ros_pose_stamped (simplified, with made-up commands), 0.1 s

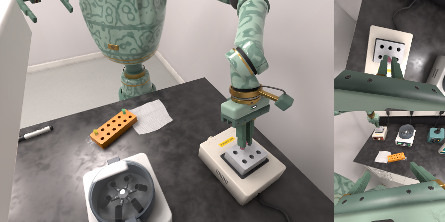R 376 -28 334, 25 75 -62, 95 -30 2, 110. L 499 620 121, 21 24 -95, 77 -64 1, 12. Camera 870 557 540, -67 -28 -69, -36 93 -2
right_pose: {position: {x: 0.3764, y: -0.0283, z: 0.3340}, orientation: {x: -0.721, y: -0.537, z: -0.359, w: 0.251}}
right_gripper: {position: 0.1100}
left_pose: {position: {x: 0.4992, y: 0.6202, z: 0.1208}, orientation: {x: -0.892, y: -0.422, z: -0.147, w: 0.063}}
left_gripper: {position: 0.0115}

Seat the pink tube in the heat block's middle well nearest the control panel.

right_pose: {position: {x: 0.3766, y: -0.0280, z: 0.3339}, orientation: {x: -0.721, y: -0.537, z: -0.359, w: 0.251}}
left_pose: {position: {x: 0.4986, y: 0.6202, z: 0.1131}, orientation: {x: -0.893, y: -0.422, z: -0.146, w: 0.064}}
left_gripper: {position: 0.0079}
